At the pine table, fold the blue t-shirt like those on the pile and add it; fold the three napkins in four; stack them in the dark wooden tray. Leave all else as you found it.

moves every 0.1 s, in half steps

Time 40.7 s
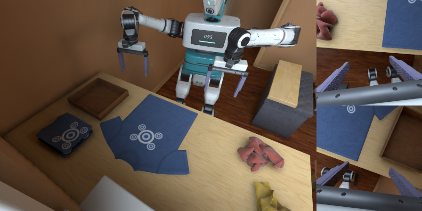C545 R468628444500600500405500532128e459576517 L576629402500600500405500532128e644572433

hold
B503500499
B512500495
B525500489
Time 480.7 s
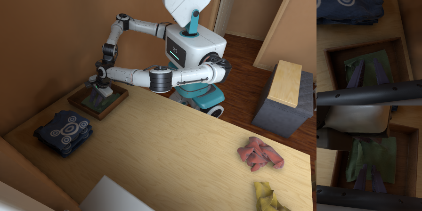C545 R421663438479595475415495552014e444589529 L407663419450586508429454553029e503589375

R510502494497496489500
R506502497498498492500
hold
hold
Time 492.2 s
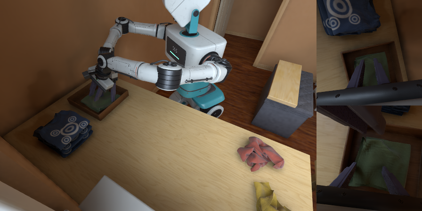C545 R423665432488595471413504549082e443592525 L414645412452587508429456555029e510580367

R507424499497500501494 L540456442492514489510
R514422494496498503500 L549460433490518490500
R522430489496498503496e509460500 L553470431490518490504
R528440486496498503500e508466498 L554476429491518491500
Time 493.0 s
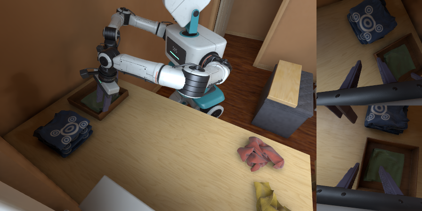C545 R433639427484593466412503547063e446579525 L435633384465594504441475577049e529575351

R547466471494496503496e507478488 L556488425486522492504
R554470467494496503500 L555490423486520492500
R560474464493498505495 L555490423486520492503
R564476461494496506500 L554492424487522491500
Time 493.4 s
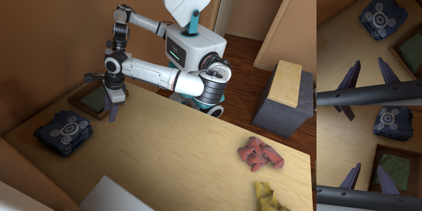C545 R446631420481590460411502545054e448574521 L449630365471596499456488589056e540575345

R564480461495496504500 L553494426486520492503
R557488465494498503500 L546496434488518493500e542500484
R550494470494498503496 L537498447491514495500
R537496477 L527498462493510496500
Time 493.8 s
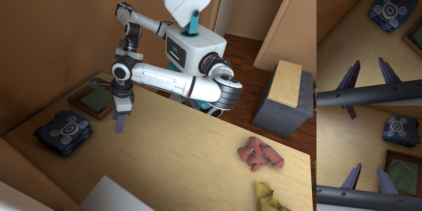C545 R457628413479587456410500544050e450570514 L459629352475597495467496594059e549576341

R527500483497498501500 L519500474495506497500
R514500491 L509500487
hold
hold
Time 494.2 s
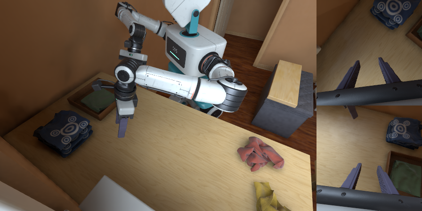C545 R462628410479586455410500543050e451569511 L462629347477597493471500596059e551577340

hold
B500500502
B500500509
B500500519
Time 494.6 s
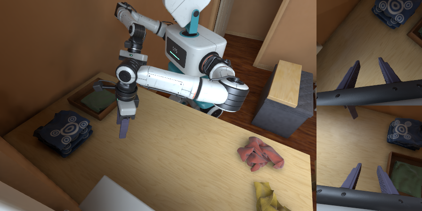C545 R463628408480586454409500541050e450569510 L465629346477597493469500595059e553577340

L500500500500502500500 B500500529
R501500498 L501500498 B500500538
L503500499500500500500 B500500547
B500500554
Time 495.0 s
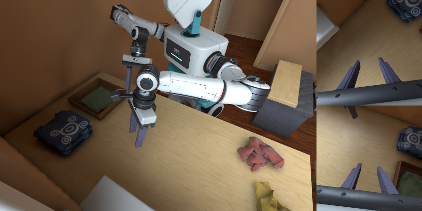C545 R472628397486587452404500529050e446569498 L482629335478597490458500591059e568577340

L501500498 B500500561
L501500498 B500500567
R503500499 B500500572
B500500575
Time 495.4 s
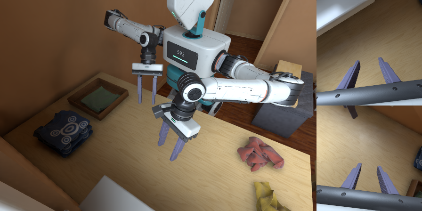C545 R490628380496587450400500508050e443569474 L512629322480597485439500580059e594577345

B500500577
B500500578
B500500578
B500500577
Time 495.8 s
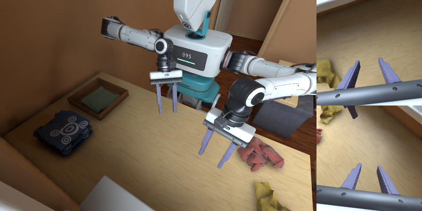C545 R514628367508587451401500484050e446569447 L550629315484597481422500563059e624577358

B500500574
B500500569
B500500564
B500500559
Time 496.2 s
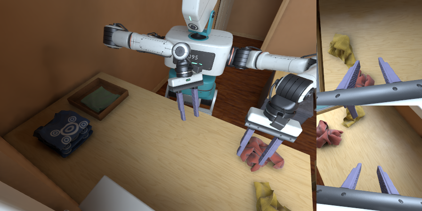C545 R534628361517587453406500466050e454569423 L579629317488597479412500547059e646577375

R498500499 B500500552
B500500543
L497500501 B500500534
B500500525
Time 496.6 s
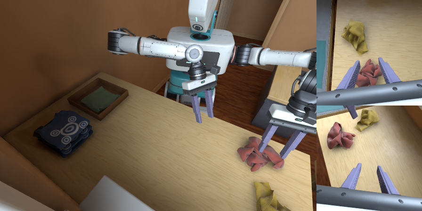C545 R551628359524587456412500452050e461569410 L601629322492597477406500533059e659577389

L498500499 B500500516
R497500501 L498500499
hold
hold
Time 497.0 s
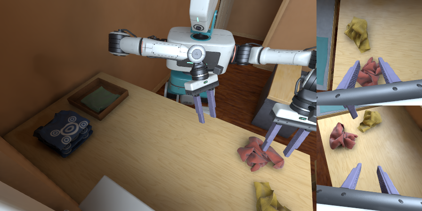C545 R552628359525586457413500450050e463569407 L604629323492597477405500532059e661577391

hold
hold
L502510492503500499497
L504524484505500498490
L510544473511502497500
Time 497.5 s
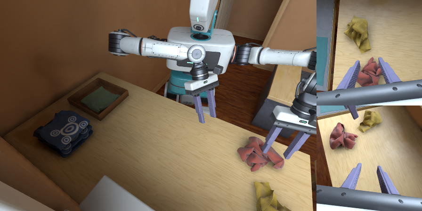C545 R552628359525586457413500450050e463569407 L604632321493598479405500532054e659578390

L512558465514502496488
L510568464514502494500
L510570469514502494490
L508570472512502495500
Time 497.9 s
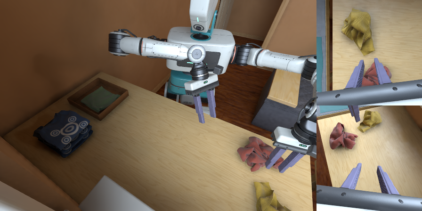C545 R552628359525586457413500450050e463569407 L607646314496600491406499533032e651583382

L506570476510502494494
L503562481509502496500
L502550488506500497500
L502536492504500497500
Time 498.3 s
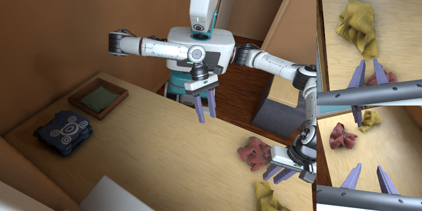C545 R552628359525587457413500450050e463569407 L608660310499600499406500534026e643590377

L501526494503502499500
hold
L500504500500500500497
hold
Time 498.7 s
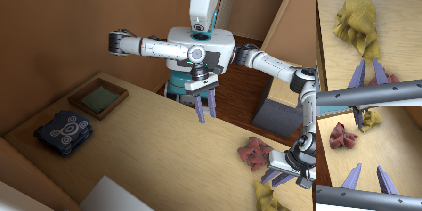C545 R552628359525587457413500450050e463569407 L608663309500600500406500535026e642591376

L500500500
hold
hold
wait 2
L500504500
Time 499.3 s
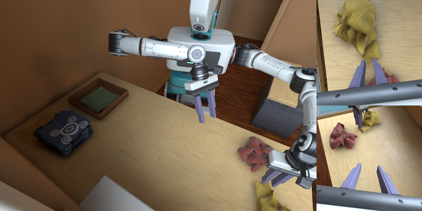C545 R552628359525587457413500450050e463569407 L608663309500600500406500535023e642591376

L500512500
L500522500
L500526500
L502524501
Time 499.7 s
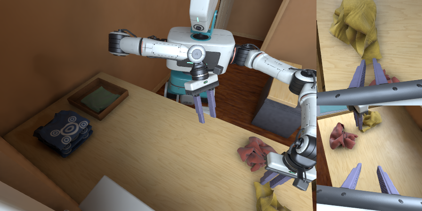C545 R552628359525587457413500450050e463569407 L608667309500600500406500535023e642593376

L502522501
L500516500e498500499
L500510500
hold
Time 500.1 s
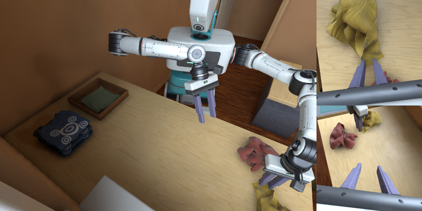C545 R552628359525586456413500450050e463569407 L608670309500600500406500535023e642594376

hold
L499506502501500498493
hold
hold
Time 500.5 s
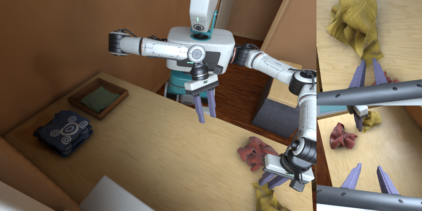C545 R552628359525586457413500450050e463569407 L608670309500600500406500535022e642594376

L500506500500500500504
hold
L502506501
L502506501500500500492
